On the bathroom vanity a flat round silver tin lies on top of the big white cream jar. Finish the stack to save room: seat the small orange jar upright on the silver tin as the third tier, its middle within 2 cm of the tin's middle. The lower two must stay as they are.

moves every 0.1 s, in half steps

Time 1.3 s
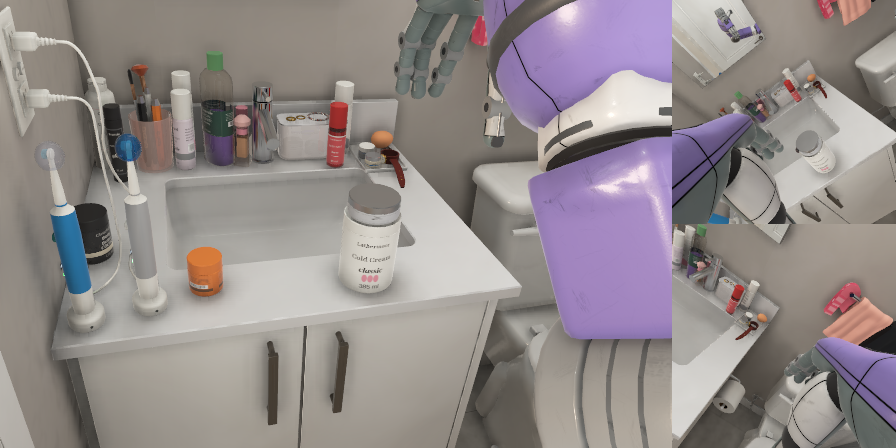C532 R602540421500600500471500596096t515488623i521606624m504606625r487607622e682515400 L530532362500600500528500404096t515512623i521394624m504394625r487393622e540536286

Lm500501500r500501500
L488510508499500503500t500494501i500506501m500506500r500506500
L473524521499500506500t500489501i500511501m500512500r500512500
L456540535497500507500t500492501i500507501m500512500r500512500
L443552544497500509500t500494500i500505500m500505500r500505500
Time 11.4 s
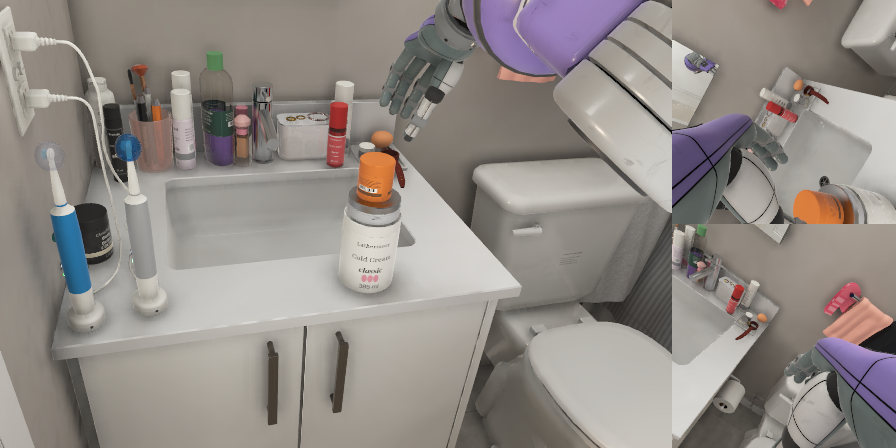C532 R602540421500600500471500596096t515488623i521606624m504606625r487607622e682515400 L528555415466594499503500400064t515493624i521414626m504413625r487413622e547514318

L506456501
L500482500
hold
L500500500
hold
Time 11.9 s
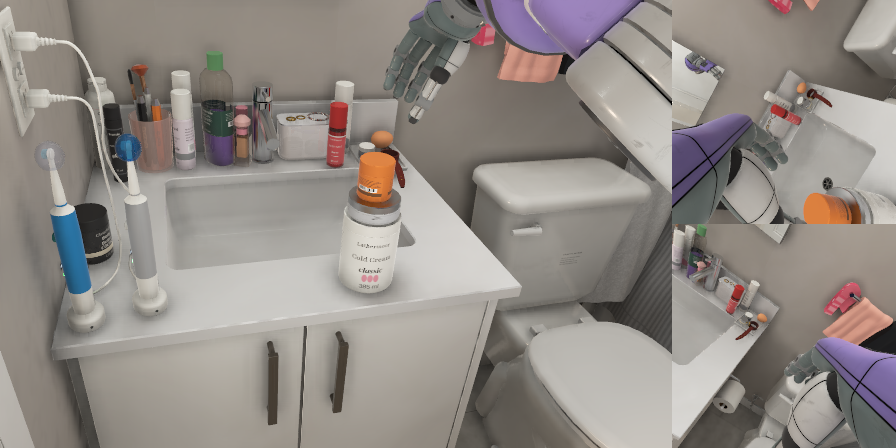C532 R602540421500600500471500596096t515488623i521606624m504606625r487607622e682515400 L528549415466594499503500400064t515493624i521414626m504413625r487413622e548513318

hold
hold
hold
hold
hold
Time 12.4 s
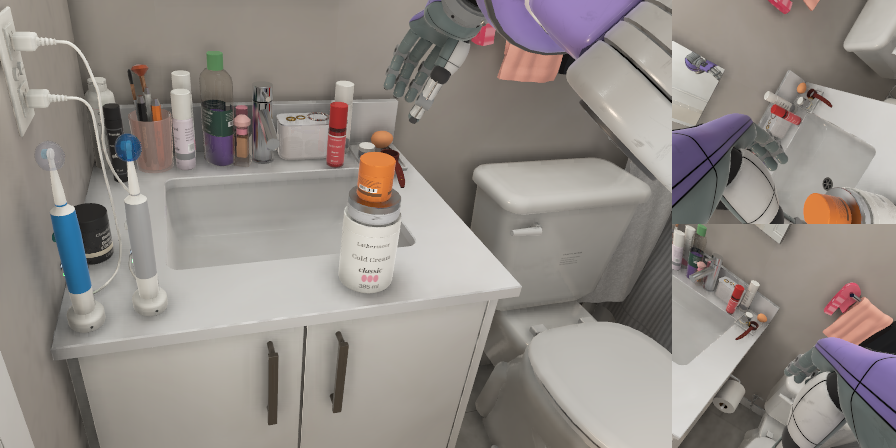C532 R602540421500600500471500596096t515488623i521606624m504606625r487607622e682515400 L528549415466594499503500400064t515493624i521414626m504413625r487413622e548512318

done
